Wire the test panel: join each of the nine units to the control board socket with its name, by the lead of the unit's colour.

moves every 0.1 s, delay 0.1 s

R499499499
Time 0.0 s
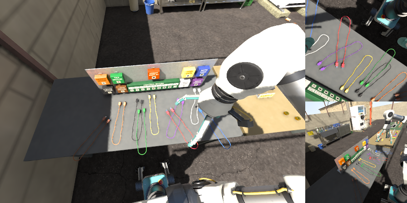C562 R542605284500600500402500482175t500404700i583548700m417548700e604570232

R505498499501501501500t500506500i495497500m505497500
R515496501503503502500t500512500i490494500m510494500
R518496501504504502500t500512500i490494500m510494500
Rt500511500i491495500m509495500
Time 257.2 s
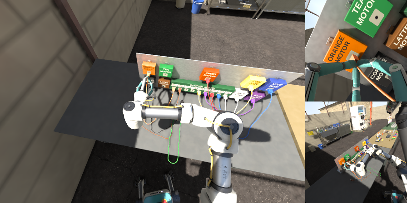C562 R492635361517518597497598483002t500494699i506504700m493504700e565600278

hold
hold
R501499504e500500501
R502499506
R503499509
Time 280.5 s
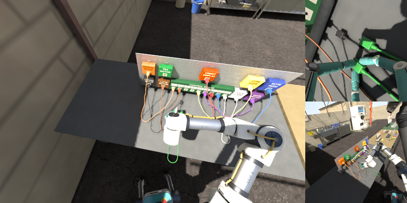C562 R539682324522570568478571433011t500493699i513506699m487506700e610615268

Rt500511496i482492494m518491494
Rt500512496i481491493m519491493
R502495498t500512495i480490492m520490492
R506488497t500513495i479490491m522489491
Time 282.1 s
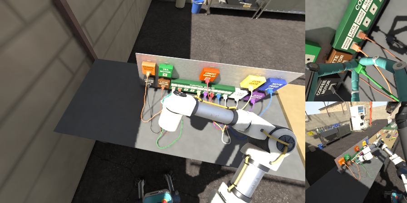C562 R526642340516564575486577437008t500496697i513505699m487505700e599598266

R472470534503497499500
R483479534
R492488531502498500500
R499494526
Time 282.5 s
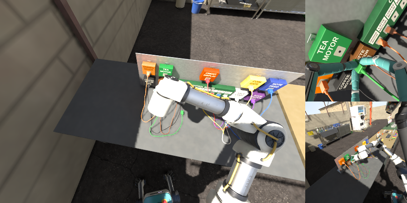C562 R517632352515562577489578439008t500496697i513505699m487505700e591596269

R502497518
R501498509
hold
hold
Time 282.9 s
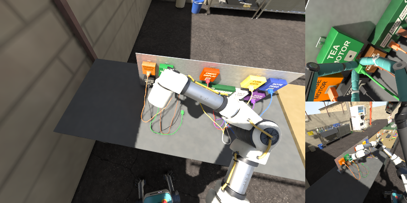C563 R518632358514562578489579439008t500496697i513505699m487505700e590598270

hold
hold
hold
R500501501502502501500
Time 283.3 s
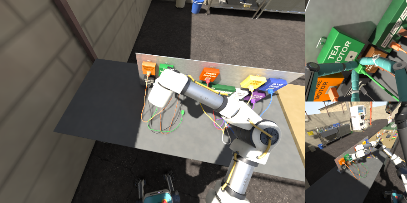C563 R517632358514561578489579439008t500496697i513505699m487505700e590598270

R501502503503503501500
R501503505503503501500
R500501505
R500499505501501500500
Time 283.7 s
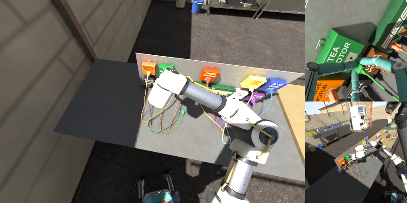C563 R518632360515560579487580442008t500496697i513505699m487505700e590598270

R500498504
R500499504
R500499504
R501499504
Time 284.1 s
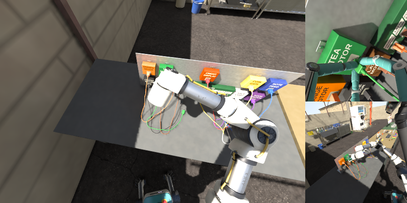C562 R518632362516559579487581442008t500497696i513506699m488506700e589598271

R501499505
hold
R501499503
Rt500510496i475487489m524486489
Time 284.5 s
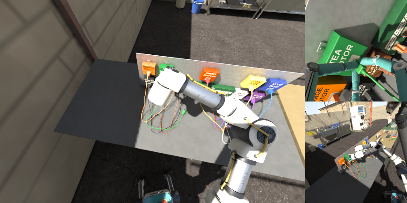C562 R519633363515559579487580442007t500498696i513506699m488507700e589599271

hold
hold
R502499504
R502499506
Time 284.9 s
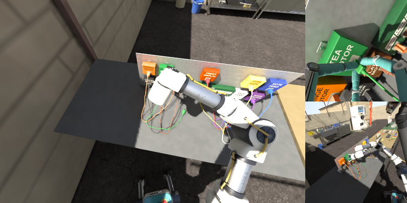C562 R519632363515559579487580442007t500498696i513506699m488506700e590599271

R503500507
R503500508
hold
hold
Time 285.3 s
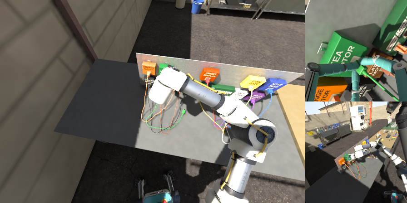C562 R519632364515559579487580442006t500500695i512506699m487506700e590599272

Rt500507498i475487489
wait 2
R501500503t500503499i487494495m513493495
R500500501t500500499i500500501m500500501
R500499500t500499500i501500500m499500500
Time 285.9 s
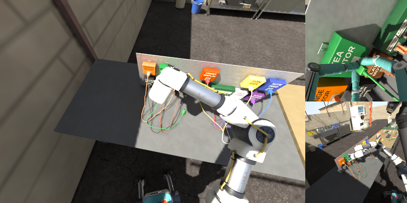C562 R519632364515559579487580442007t500500695i513506699m487506700e590599272

R499499498t500498500i501501500m499501500
Rt500497501i501501499m499501499
R498498496501500500500t500496501i502502500m499501500
R497501492505499499500t500486502i506504500m494505499
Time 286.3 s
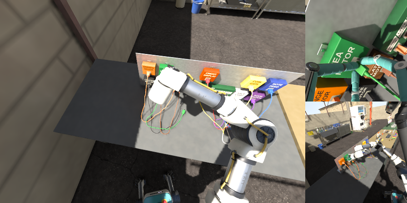C562 R519632364516559579487581442012t500497695i515507699m484507700e589599271

R497504487509499498500t500485503i505504500m495504500e506499497
R496507483513498496500t500487503i502502500m498502500
R496508481515499496500t500493502m501500500
R496508482514499496500i499500500
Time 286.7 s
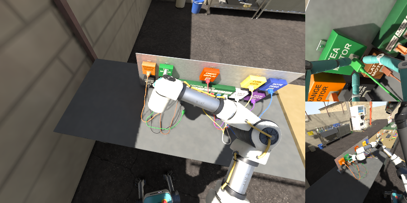C562 R518634360516548586490588453029t500480699i519510699m481511700e591598270

R496508484513499497500
R497504489
R498502493
R499500497501500499500
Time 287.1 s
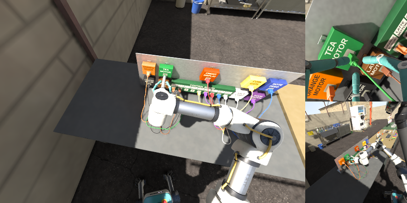C562 R517635356516538591493593463030t500479699i519511699m481511700e592598269

hold
hold
hold
R500501499506500499500t500504500i496498500m505498500
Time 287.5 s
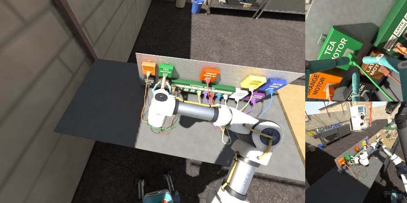C562 R517635356516537591493593463030t500479699i519511699m481511700e592598269

R500503499511500498500
R500506498516500497500t500504500i496498500m505497500
R500505498516500497500t500504500i496498500m504497500
R500503498512500497500t500504500i496498500m504497500
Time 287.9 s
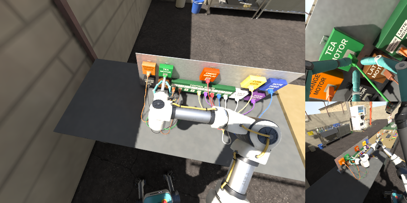C562 R518636356517523596496597477019t500484699i514508699m487508700e591599271

Rt500504500i496498500m504497500
Rt500504500i496497500m505497500
R499499499501500500500t500504500i496497500m505498500
Rt500504500i496497500m505498500
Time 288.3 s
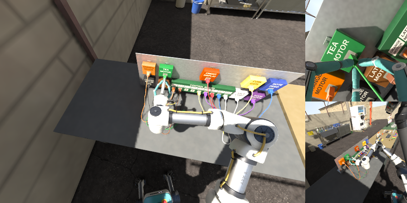C562 R518636356517518597497598483007t500490699i509505699m492505700e591600271

R499499500t500504500i496498500m501500500
R499497500t500499500i496498500e500498499
R499495501i495497500e500498499
R499493501t500504498i495497497m507495497
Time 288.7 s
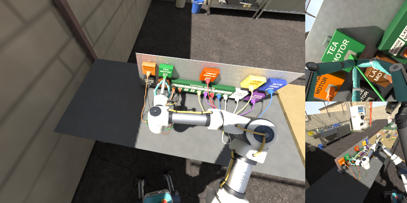C562 R518636357517517597497599483005t500490699i506504700m492505700e590599271

R499493501t500509497i490494495m513492495
Rt500513496i486492493m517489493
R499496501
hold
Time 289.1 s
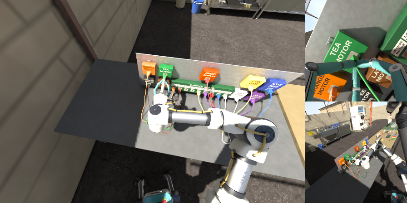C562 R518635357517517597497598483002t500492699i505503699m494505700e590599271

hold
hold
R501499503
R502500505
R502500508
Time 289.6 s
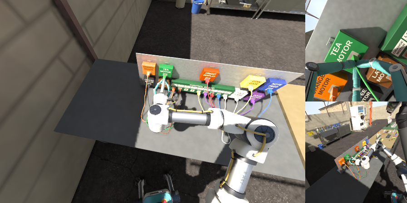C562 R518635358517517597497598483002t500492699i505503699m494505700e590599272

R503500510
R504500512
R505500512
R504500512
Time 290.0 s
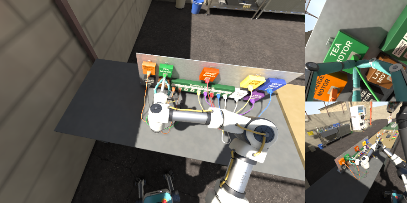C562 R518635360517517597497598483002t500493698i505504699m494505699e591600272

R505500514
hold
hold
R504501514
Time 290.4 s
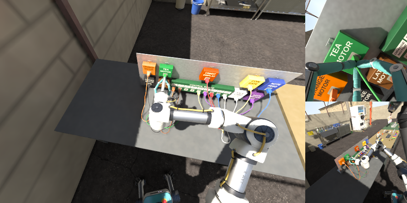C562 R519635361516517597497598483002t500493698i505504698m494506699e592601273

hold
hold
R502500509t500508497i489492495m513490494
R501499504t500499499i498498498m503496498
R500499501t500489501i509504501m492502500
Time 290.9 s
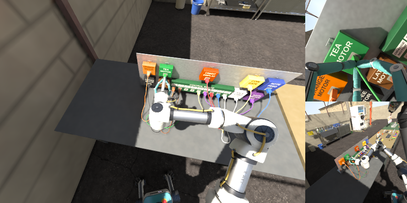C562 R519635361517517597497598483002t500493698i505504698m494506699e592601273

R499498499t500486502i513507502m488505501
Rt500486502i514508502m486506502
R498496497500500500500t500494501i508504501m486506503
R497489493498500500500t500499500i502501500m495502501
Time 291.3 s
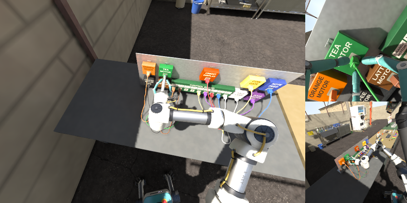C562 R518635359517517597497598483032t500478699i519511700m480511700e591600271

R499481487495500501500m501500500
R509478481490501502500t500501500e515488486
R523482477486501503500
R538498476483502504500
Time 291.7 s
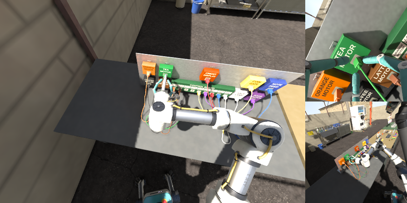C562 R521630354517526595495596474031t500479700i519511700m481511700e595596267

R548516479482502504500
R552531482481502504500
R552537484481502504500
R552538483481502504500e547527479
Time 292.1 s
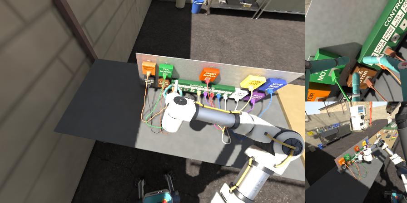C562 R537639347518547587490588454031t500479700i519511700m481511700e611602261

R551539484481502504500e543527478
R550541485481502504500e541528477
R547543486482502504500
R537547490486501502500
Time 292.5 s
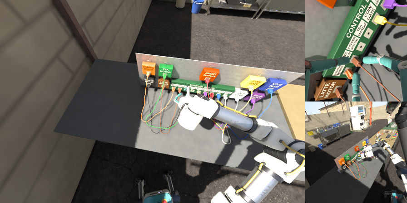C562 R554654342517565574485576437031t500479700i519511700m481511700e624611253

R526550494491501501500
R513548498
R505542500e505516501
R497530501
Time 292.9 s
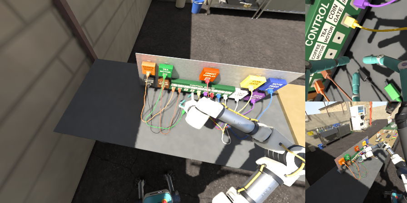C562 R561671340516571569484571431031t500479700i519511700m481511700e629619251

R491519502
R484510503
R479504504
R479500504
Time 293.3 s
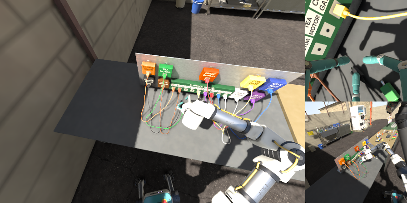C562 R557676342517571569484571431031t500479700i519511700m481511700e626619255

R482499504
R489499502
hold
hold
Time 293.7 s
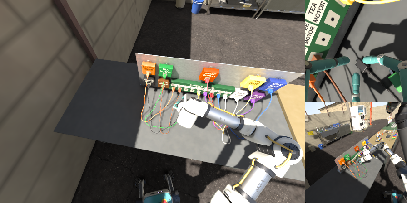C562 R553676343517571569484571431031t500479700i519511700m481511700e622617258

hold
hold
R500504500
R501510501500500501500
R501514501
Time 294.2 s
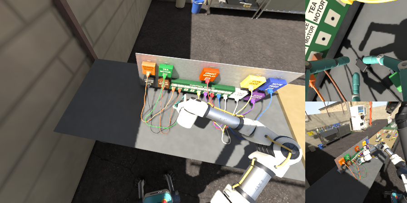C562 R553678343516571569484571431031t500479700i519511700m481511700e623618259

R501512500
R500507499
hold
hold
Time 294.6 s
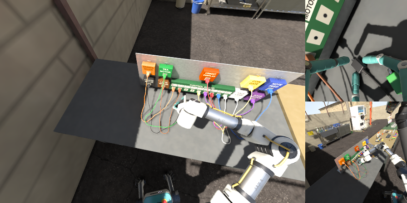C562 R553681344516571569483571431029t500479700i519509699m481509699e623620259

Rm501502500
Ri499502501
Ri499503501
Rt500505500i496500501m504500501
Ri495499500
Rt500505500i495499500m504499500
Rt500505500i495499500m505499500
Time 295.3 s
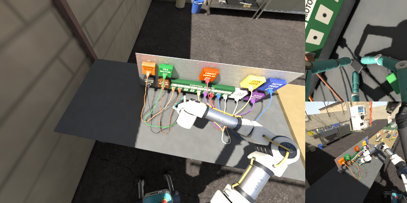C562 R553681343516571569483571431021t500483700i515507699m485507699e623620259

Rt500505500i495499500m505499500
Rt500505500i500502500m500502500
Rt500505500i500502500m500502500
Rt500505500
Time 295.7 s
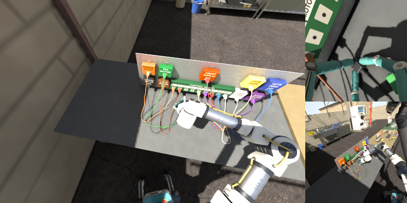C562 R553681343516571569483571431015t500489700i514506700m485507699e623620259

Rt500504498i493498498m507498498
Rt500507497i488495497m512495497
hold
Rt500508497i488494496m512495496
Rt500509497i487494495m514494495
Rt500509497i485493495m515493495
Rt500510497i484493494m516493494
Rt500511496i482492493m518492493
R501495498t500512495i481491492m519491492
R504489497t500513495i480490492m520491492e503497495
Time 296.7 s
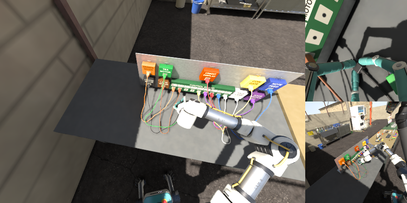C562 R553681343516571569483571431011t500492698i512505700m487505699e623620259

R511480495501500500500t500513495i479490491m522490491e510497488
R518469492503499499500t500513495i477489490m523489490e518497480
R516463493506497498500t500513495i476488490m524488490
R506458498509495498500
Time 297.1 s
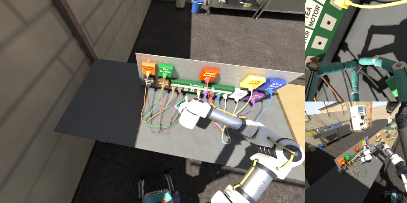C563 R557675343516570570484572432009t500495697i512505699m487505699e628619254

R497464508510495498500
R494476520
R498487524504498499500
R500494523
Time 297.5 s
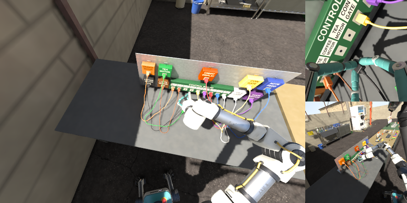C562 R557665348514563577489578438008t500496697i512505699m487505699e627619255

R501498517e497501504
R501498509501500500500e498500502
R500499503
hold
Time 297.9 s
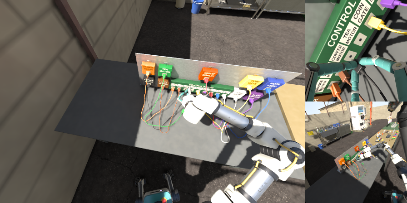C562 R557664353513562578489579439008t500496697i512505699m487505699e627618254

hold
hold
hold
R500500500501501498500
